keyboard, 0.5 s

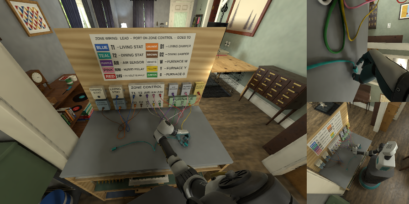R 231 694 388, 44 73 -52, 77 0 64, 17, tips 14 24 124, 15 70 125, 7 43 74, -10 40 66, -21 39 60. Base. Head -25 39. Camera 1557, 0 63 78, 100 0 0

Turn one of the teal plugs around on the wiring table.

> x10 thumb 1 5 0 index 0 -9 0
